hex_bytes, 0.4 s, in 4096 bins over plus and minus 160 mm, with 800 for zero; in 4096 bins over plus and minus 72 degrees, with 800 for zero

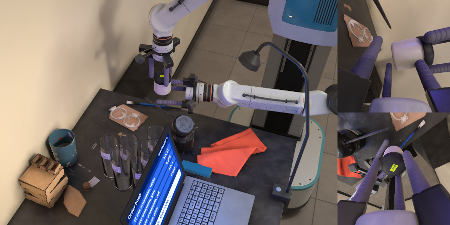R -11 1029 1169, 0 100 0, -98 0 19, 60. L -21 1094 1169, -100 0 8, 0 -100 0, 71. Camera 1964, 1 72 70, 100 -1 0

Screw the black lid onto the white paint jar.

8027FB8097FD801B5C9C38008008008008008009D2
